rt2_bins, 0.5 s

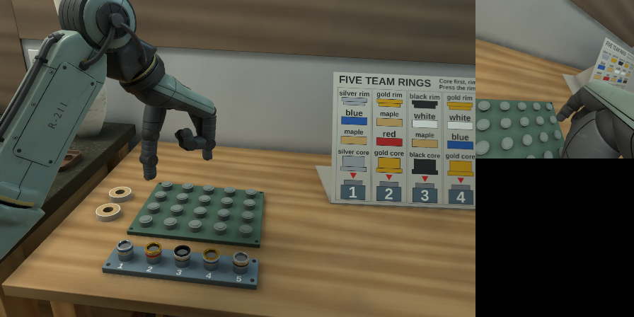R 439 -335 152, 0 0 -100, 64 -77 0, 67, tips 20 -3 149, 19 115 150, 8 52 90, -13 48 80. Camera -109 -392 414, 90 -7 -42, -6 -100 4

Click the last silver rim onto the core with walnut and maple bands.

0 175 165 135 128 128 128 104 128 128 128 128 128 128 128 128 128 128 128 128
